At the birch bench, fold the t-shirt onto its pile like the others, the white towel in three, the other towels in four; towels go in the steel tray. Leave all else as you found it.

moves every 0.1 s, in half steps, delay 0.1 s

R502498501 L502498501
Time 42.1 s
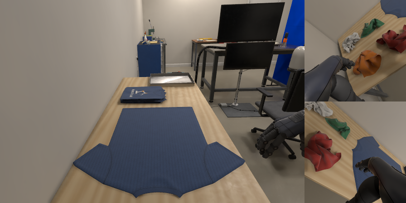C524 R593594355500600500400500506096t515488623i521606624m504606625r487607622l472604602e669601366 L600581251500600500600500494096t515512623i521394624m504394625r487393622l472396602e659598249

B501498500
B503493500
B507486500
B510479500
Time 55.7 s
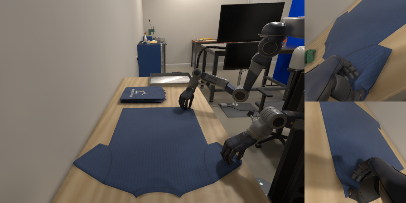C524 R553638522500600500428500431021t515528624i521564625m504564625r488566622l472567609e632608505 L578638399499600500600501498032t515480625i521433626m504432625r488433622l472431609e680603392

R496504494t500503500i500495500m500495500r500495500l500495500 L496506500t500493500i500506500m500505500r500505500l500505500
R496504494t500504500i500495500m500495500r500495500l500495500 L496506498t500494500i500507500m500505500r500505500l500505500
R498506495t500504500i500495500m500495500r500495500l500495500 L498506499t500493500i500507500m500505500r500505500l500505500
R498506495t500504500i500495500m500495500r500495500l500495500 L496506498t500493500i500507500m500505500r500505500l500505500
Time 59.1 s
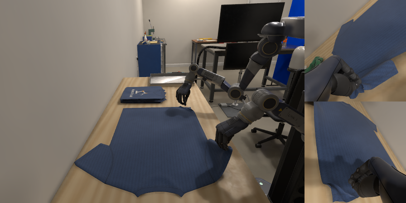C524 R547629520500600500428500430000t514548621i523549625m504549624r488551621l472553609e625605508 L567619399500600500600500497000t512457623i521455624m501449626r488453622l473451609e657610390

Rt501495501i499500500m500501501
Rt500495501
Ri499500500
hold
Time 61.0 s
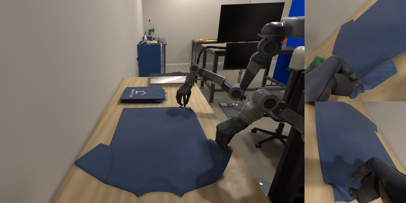C524 R548629520500600500428500430038t514520625i524571629m503575627r487572623l470574611e627606507 L567619399500600500600500497000t512457623i521455624m501449626r488453622l473451609e657610390

R509502495t500495500l502507499
R509502495t501499501i498502499
R508502497i499500499
R508504497
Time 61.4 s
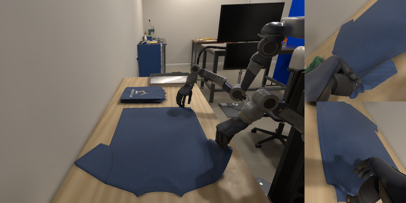C524 R549630519500600500428500430054t514512624i521581626m504581625r488581622l472584609e628606507 L567619399500600500600500497000t512457623i521455624m501449626r488453622l473451609e657610390

R506504496
R503506497
R503510499
R502512501
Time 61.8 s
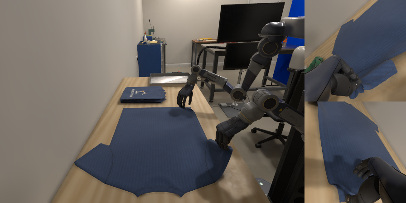C524 R550631518500600500428500430054t515512625i521581625m504581625r488582622l473584609e629607506 L567619399500600500600500497000t512457623i521455624m501449626r488453622l473451609e657610390

R502512501500502500500
R503512499
R503512499
R501510498
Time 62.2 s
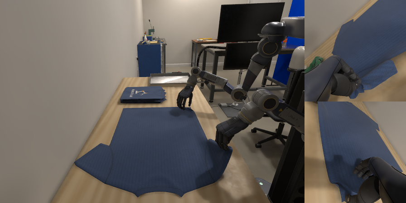C524 R550634519500600500428500431054t515512625i521581625m504581625r488582622l473584609e630607505 L567619399500600500600500497000t512457623i521455624m501449626r488453622l473451609e657610390

R501510498
hold
hold
R502498501
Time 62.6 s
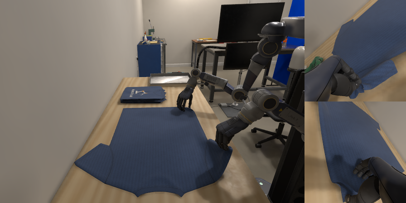C524 R550636519500600500428500431054t515512625i521581625m504581625r488582622l473584609e630607505 L567619399500600500600500497000t512457623i521455624m501449626r488453622l473451609e657610390

hold
R503500499
R503502499
hold
R500502500
hold
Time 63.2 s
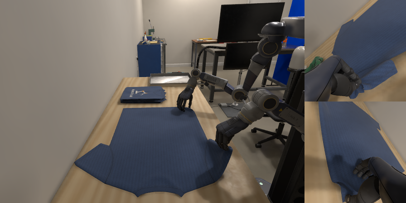C524 R550637519500600500428500431054t515512625i521581625m504581625r488582622l473584609e631607505 L567619399500600500600500497000t512457623i521455624m501449626r488453622l473451609e657610390

R503500499
R503502499
hold
hold
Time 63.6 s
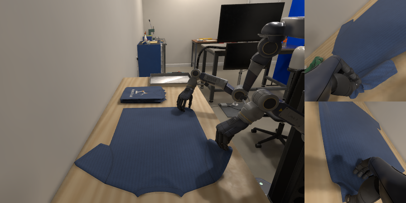C524 R550637519500600500428500431054t515512625i521581625m504581625r488582622l473584609e631607505 L567619399500600500600500497000t512457623i521455624m501449626r488453622l473451609e657610390

hold
Rt500503500i500497500m500497500r500497500l500498500
R501502498t500505500i500495500m500495500r500495500l500495500
Ri500495500
R501502498t500505500i500495500m500495500r500494500l500496500
R499504497t500504500i500495500m500495500r500494500l500495500
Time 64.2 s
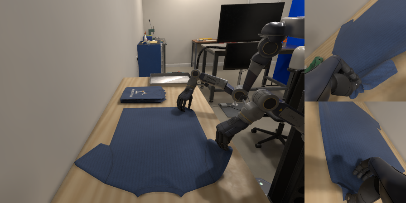C524 R550638518500600500428500431045t515516625i521577625m504577625r488576622l473579609e631607505 L567619399500600500600500497000t512457623i521455624m501449626r488453622l473451609e657610390

Rt500505500i500495500m500495500r500494500
R501504498i500495500m500495500r500494500l500495500
R501504498t500506500i500495500m500495500r500494500l500495500
R499504497t500506500i500494500m500495500r500494500l500495500 L500498500
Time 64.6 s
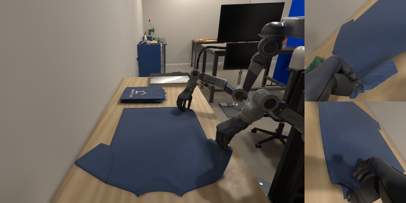C524 R549638518500600500428500431037t515519625i521572626m504571625r488568622l472573609e630607505 L567619399500600500600500497000t512457623i521455624m501449626r488453622l473451609e657610390

Rt500506500i500494500m500495500r500494500l500495500
R501506498t500507500i500494500m500494500r500494500l500495500
R502506496t500507500i500494500m500494500r500494499l500495500
R502506496t501508500i500493500m500494500r500494499l500495500
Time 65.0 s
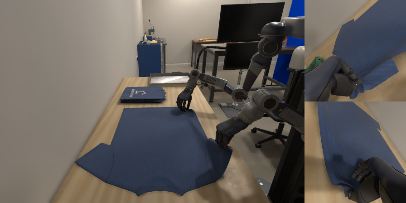C524 R549637517500600500428500431025t514525625i521566626m504566626r488561622l472567609e630607505 L566619399500600500600500497000t512457623i521455624m501449626r488453622l473451609e657610390

R501506498t501508499i500493499m500494499r500494500l500495500
R501506498t501508499i500493499m500494499l500495500
R501504498t500507499i500493499m500494499r500495500l500495500
R501504498t500506500m500495500r500494500l500494500
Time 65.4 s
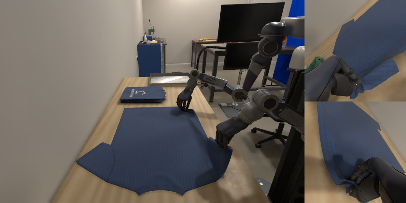C524 R548638517500600500428500431011t515533624i521559626m504559625r488555622l472561609e630607505 L566619399500600500600500497000t512457623i521455624m501449626r488453622l473451609e657610390

R501506498t500505500i500494500m500496500l500494500
Rt500505500i500494500m500496501r500495500l500494500
Rt500506499i500494499m500495500r500496500l501494500
Rt500507500i500492499m500495500l501494500
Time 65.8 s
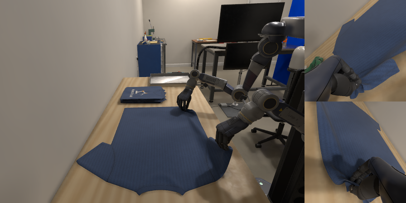C524 R548637517500600500428500431003t515536625i522555626m504554626r488549622l472553610e630607505 L566619399500600500600500497000t512457623i521455624m501449626r488453622l473451609e657610390

Rt500503499i500493498m500494499
Ri499493498m501493499
Rt501509497i499495498m501497498
Rt501515496i499494498m501497498
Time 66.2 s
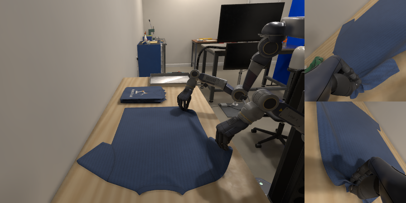C524 R548637517500600500428500431002t515535625i522552626m504551626r488547622l473549609e630607505 L566619399500600500600500497000t512457623i521455624m501449626r488453622l473451609e657610390

Rt501518495i499493497m500497497
hold
Rm500495498
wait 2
R500496500500510500500 L488488504
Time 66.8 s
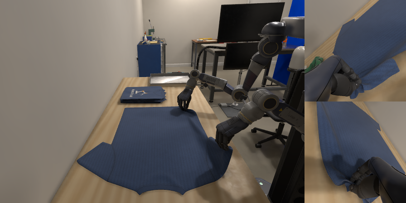C524 R548637517500600500428500431001t515537625i521553626m503553626r488547622l473549609e630607505 L567619399500600500600500497000t512457623i521455624m501449626r488453622l473451609e657610390

R496484498500522500500 L474476506
R494476500500526500500 L468470509
R494472500500526500500 L469470507
R496472500500526500500 L470472505
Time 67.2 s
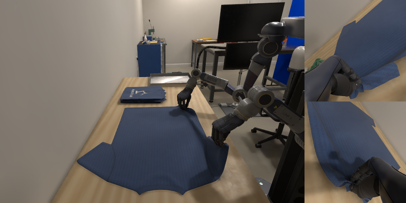C524 R547634517500600500418500443001t514537625i521553626m503554627r488547622l473549609e631608503 L561614400500600500600500497000t512457623i521455624m501449626r488453622l473451609e645611388

R494476500502528501500 L468472504500498500500
R491480501502528501500 L464476504
R489484500500526500500 L459480505
R488486502500526500500 L457482504
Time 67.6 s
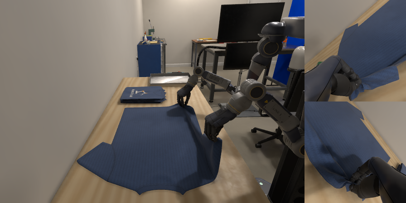C524 R545629517500600500408500461001t514537625i521553626m503554627r488547622l473549609e632608502 L553609401500600500600500498000t512457623i521455624m501449626r488453622l473451609e632610388

R487486499500526500500 L456482501
R487486499500526500500 L456484501
R488486502500526500500 L456484501
R488488502502526501500 L456484501
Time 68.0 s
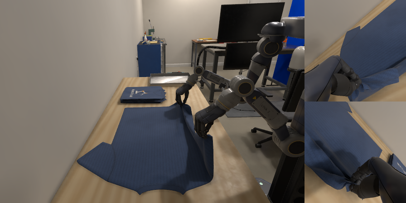C524 R542627517501600500402501480001t514537625i521553626m503554627r488547622l473549609e631608501 L542605402500600500600500498000t512457623i521455624m501449626r488453622l473451609e621607387

R487490501502526501500 L455488503
R487492499501526498500 L455496503498500499500
R487496501500526496500 L455502503500500496500
R487500501498524495500 L454510502500500494500
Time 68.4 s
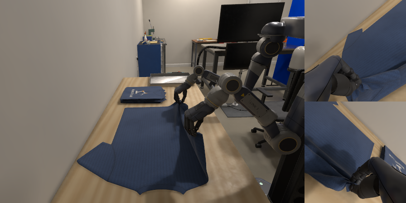C524 R538625517502600500400502500001t514537625i521553626m503554627r488547622l473549609e629607500 L532604402502600499600498498000t512457623i521455624m501449626r488453622l473451609e612603387

R487502501499524493500 L452516502500500494500
R487504501499524493500 L454518502500500494500
R487504501499524493500 L454518502500500494500
R486504503499526491500 L454518502499500493500
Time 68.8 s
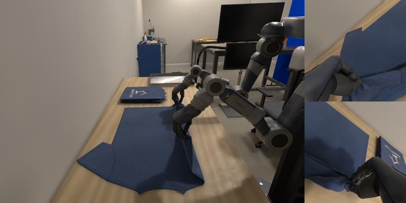C524 R535626517507600498402507519001t513537625i521553626m503554627r488547622l473549609e625606500 L522608403508600500600492498000t512457623i521455624m501449626r488453622l473451609e604599388

R487504501499526491500 L454518501499500493500
R487504501499524493500 L454522501500500496500t507470485
R487506501499524493500 L458526502500500494500
R490510502499522493500 L462530504500500494500
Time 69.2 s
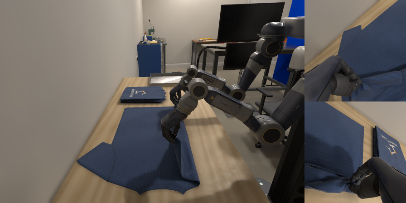C524 R532627518513599495408514537001t513537625i521552626m503554627r488547622l473549609e620604500 L511613403514599499599486498000t512456623i521455624m501449626r488453622l473451609e597593388

R492512503496520494500 L462534502500500494500
R492512503496518494500 L465538501500500496500
R490512502496520494500 L465538501500500496500
R493512501496520494500 L465540501499500493500
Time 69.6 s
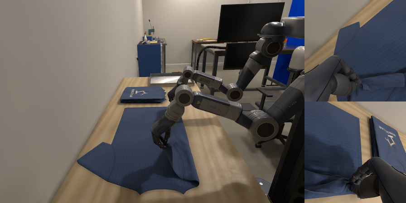C524 R530630518517598490415519550001t513537625i521552626m503554627r488547622l473549609e616602499 L503621404519598499598481498000t511456623i521455624m501449626r488453622l473451609e591588389

R493514501496520494500 L465540501499500493500
R493514501496520494500 L466540503500500494500
R493512501498518495500 L469536502500500496500
R496506500499510497500 L483520499
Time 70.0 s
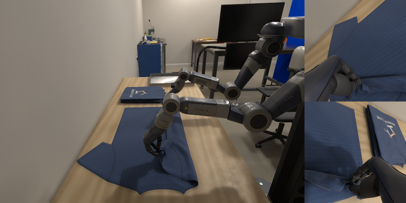C524 R528633518519597484425525562001t513537625i521552626m503554627r488547622l473549609e612599499 L495630404526597499597474498000t511456623i521455624m501449626r488453622l473451609e583578391

hold
L504498500
L504498500
hold
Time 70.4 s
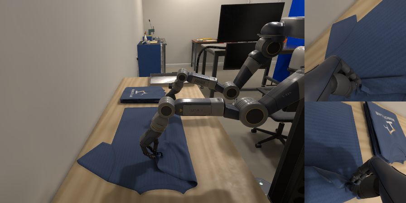C524 R527634518520597483427526564001t513537625i521552626m503554627r488547622l473549609e611599499 L493632404526597499597474498000t511456623i521455624m501449626r488453622l473451609e583577391

hold
R498500504t503512497i499495499m501497498r500502500l499503500 L498500499501500498500t507475488i499511495m503509496r500497500l499498500
R498500506t502498499i500508501m500508499r499514501l498509501 L496502498t505496497i500496500m502497498r499489501l497489502
R497500507t502482500i500519501m500519500r499525502l498523502 L496502500t504517501i501479502m501481500r499479501l498477501
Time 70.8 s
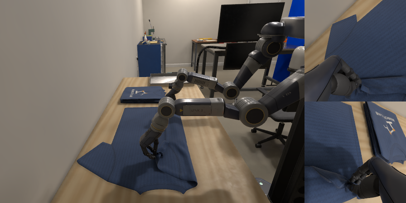C524 R527634519520597484427526563001t513537625i521553626m504554627r487549622l472550609e611599499 L493632404526596499596474498000t511456623i519454624m501448626r488452622l472450609e582575392

R497500507t501476499i500523499m500522499r499531501l500529500 L497502501t504524502i501474502m500478499r500477500l500475500
R496500505498502499500t500479499i500520498r501520499 L496502500t504527502i501475500m502481500r501485499l502483499
R496502505i500513498m501509499r501509498 L496504500t501516500i500485499m502489499r501491499l501490499
R495502507t500497500i500505499r501502498l501504499 L496502500502500501500t500506500m502496500r500494499l501496499
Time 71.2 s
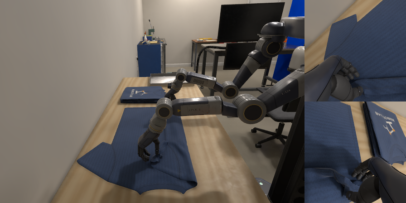C524 R525634520520596483428526564046t515516624i521576626m504577625r487579623l472579610e610598500 L491633404527596499596473498038t515480625i521428626m503426625r487428622l472424610e580572392

R495500507m500502500 L496502500
R491498511501500503500 L487502501501500503500
R485500515503500503500 L482500501500500504500r500499500
R480500518503500503500 L491498501
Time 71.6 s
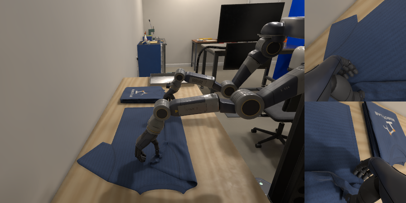C524 R523635522519597483428526564050t515514625i521579625m504579625r488580622l472582609e608596501 L488634404526597500597474498044t515483625i521424625m504424625r487423621l472422609e576565393

R479498519503500503500
R488498512503500503500
R497498503 L505498498
hold
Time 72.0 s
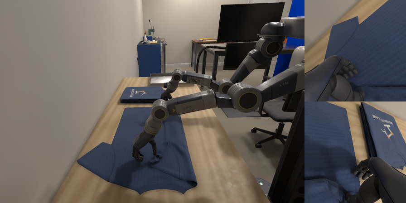C524 R519635526517597485427523564050t515514625i521579625m504579625r488580622l472582609e606595502 L486634404525597500597475498044t515483625i521424625m504424625r487423621l472422609e576563394

hold
hold
hold
R498486499503500503500 L503482499501500509500
R494472498506500507500 L503468499499500517500
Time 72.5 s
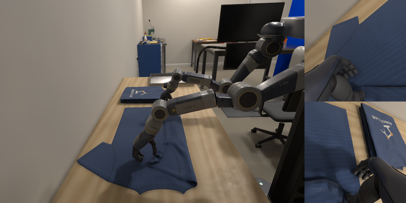C524 R519635526517597485427522565050t515514625i521579625m504579625r488580622l472582609e606595501 L486634404524597500597476498044t515483625i521424625m504424626r487423621l472422609e577567393

R493464495507500509500 L506464496499500519500
R492458494509500510500 L503458499500500520500
R492452494509500510500 L500454500501500518500
R490450494509500510500 L496452500501500513500
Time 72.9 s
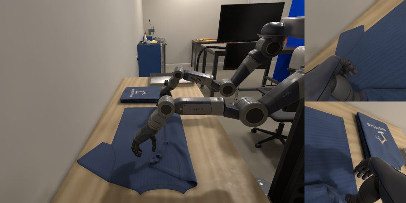C524 R517627525510599491426513566050t515514625i521579625m504579625r488580622l472582609e606595501 L485625404509600500600491498044t515483625i521424625m504424626r487423621l472421609e584579391

R488448493511500511500 L496452500500500511500
R489448491511500511500 L496450500501500509500
R490452492509500510500 L496456498501500509500
R495470496506500507500 L498472499
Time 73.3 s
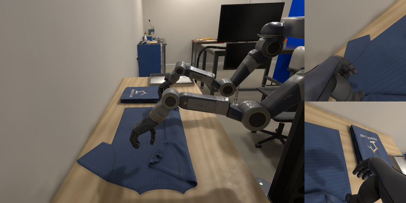C524 R513616524502600498425502566050t515514625i521579625m504579625r488580622l472582609e605594500 L483615404501600500600499498044t515483625i521424625m504424626r487423621l472421609e585580390

R501490498
hold
hold
hold
hold
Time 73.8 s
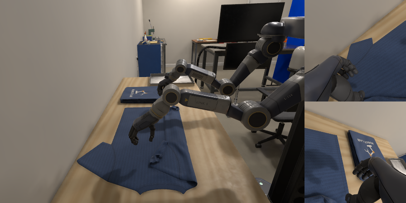C524 R513613523500600500425500566050t515514625i521579625m504579625r488580622l472582609e605594499 L483613404499600500600501498044t515483625i521424625m504424626r487423621l472421609e585580390

L504498500
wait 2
R505500498502500501500
R527512487509502510500
R550524473518504518500
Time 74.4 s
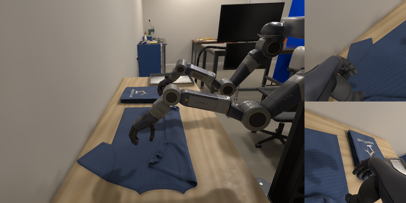C524 R514614523499600501425498566050t515514625i521579625m504579625r488580622l472582609e608597499 L483613404500600500600500498044t515483625i521424625m504424626r487423621l472421609e585580390

R562528465521506522500
R562528465520506524500
R556530469521506522500
R547534474521506522500
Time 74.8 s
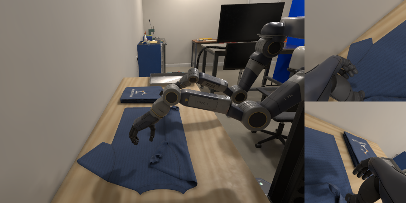C524 R526620517482597517430475567050t515514625i521579625m504579625r488580622l472582609e629608495 L483613404499600500600501498044t515483625i521424625m504424626r487423621l472421609e585580390

R531538483518502518500
R517540490514500514500
R508538497512500512500
R504536502511500509500
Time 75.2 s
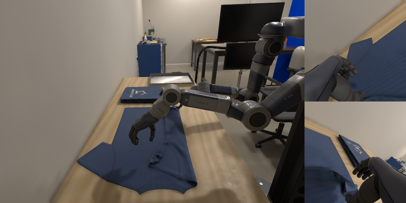C524 R531628514470591529436458564050t515514625i521579625m504579625r488580622l472582609e641610495 L483613404499600500600501498044t515483625i521424625m504424626r487423621l472421609e585580390

R498522510
R491508516501500503500
R485502520
R483502519
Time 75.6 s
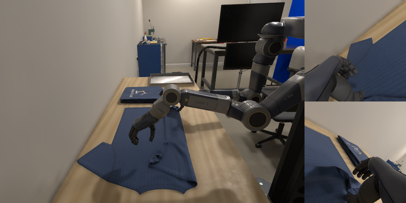C524 R529632516467588533437453562050t515514625i521579625m504579625r488580622l472582609e641610495 L483613404499600500600501498044t515483625i521424625m504424626r487423621l472421609e585580390

R483500519
R483498521
R483498521
R483500521
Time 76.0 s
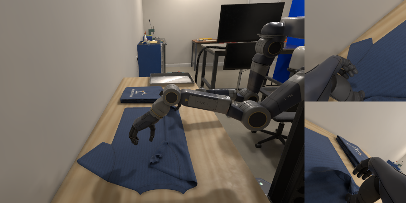C524 R525633521467588533437453563050t515514625i521579625m504579625r488580622l472582609e637610495 L483613404499600500600501498044t515483625i521424625m504424626r487423621l472421609e585580390

R481498520
R480498522
R480498522
R480498522
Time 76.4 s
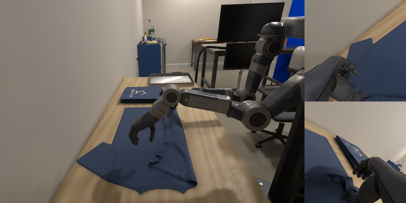C524 R520633525467588533437453563050t515514625i521579625m504579625r488580622l472582609e633609496 L483613404499600500600501498044t515483625i521424625m504424626r487423621l472421609e585580390

R481498520
R483498521
R482496523
R481496520
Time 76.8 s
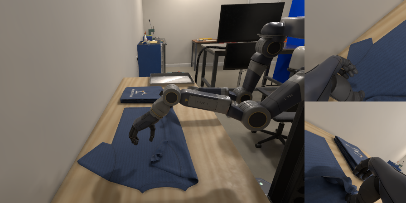C524 R516633530467588533437453563050t515514625i521579625m504579625r488580622l472582609e628607497 L483613404499600500600501498044t515483625i521424625m504424626r487423621l472421609e585580390

R481496520
R481496520t500501499
R481492520
R482486518498500499500
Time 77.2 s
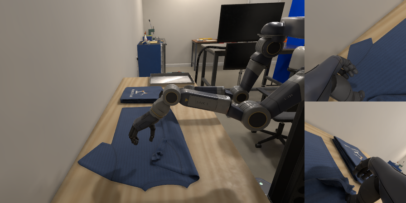C524 R511632534467588533437453563050t515514624i521579625m504579625r488580622l472582609e623605498 L483613404499600500600501498044t515483625i521424625m504424626r487423621l472421609e585580390

R482466512495500496500
R484448506491500490500
R486438503488500488500t500500501
R487440501488500488500
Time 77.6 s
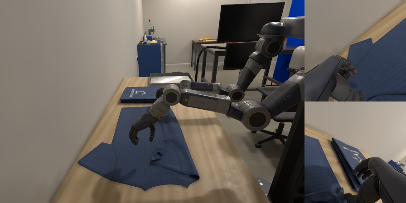C524 R507624537472592528435460565049t515515624i521579625m504579625r488580622l472582609e616601500 L483613404499600500600501498044t515483625i521424625m504424626r487423621l472421609e585580390

R492460499492500492500
hold
hold
hold
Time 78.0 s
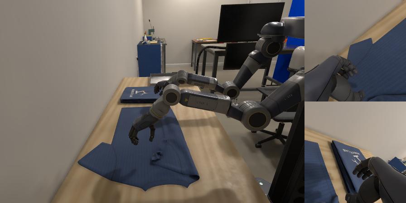C524 R505618537476594524434466567049t515515625i521579625m504579625r488580622l472582609e612599500 L483613404499600500600501498044t515483625i521424625m504424626r487423621l472421609e585580390

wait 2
R520522515497492497500
R539544527492484492500
R542550530491484490500
R533546525494488493500
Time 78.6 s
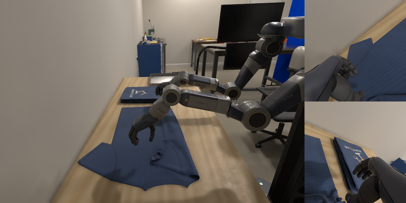C524 R510624540478596519428471563049t515515625i521579625m504579625r488580622l472582609e617602502 L483613404500600500600500498044t515483625i521424625m504424626r487423621l472421609e585580390

R522544514497492497500
R511538505
R506528500
R506518500
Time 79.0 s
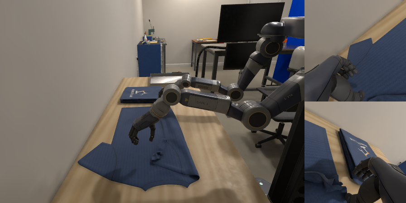C524 R514633543479596516424474559049t515515625i521579625m504579625r488579621l472582609e621604502 L483613404499600500600501498044t515483625i521424625m504424626r487423621l472421609e585580390

R513516499
R521512502r500502501
R524504504r500502501
R527498503t500499500
